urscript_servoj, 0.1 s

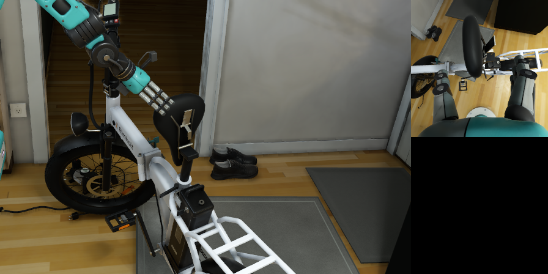R joints -9 26 119 -7 -10 83, 573 119 1025, 68 22 -70, 30 -95 -1, 106, tips 0 -64 122, 19 63 123, 0 63 123, -19 63 123. Camera 368 -1162 1612, 24 85 -48, 97 -22 9
servoj([-0.1492, 0.4474, 2.0834, -0.1191, -0.1790, 1.4482])
rq_move(0)
set_thumb([0.000, -0.064, 0.122])
set_index([0.019, 0.063, 0.123])
set_middle([0.000, 0.063, 0.123])
set_ring([-0.019, 0.063, 0.123])

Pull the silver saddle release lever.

servoj([-0.1554, 0.4774, 2.0472, -0.1146, -0.1735, 1.4541])
rq_move(3)
set_thumb([0.000, -0.060, 0.122])
set_index([0.019, 0.058, 0.123])
set_middle([0.000, 0.058, 0.123])
set_ring([-0.019, 0.058, 0.123])
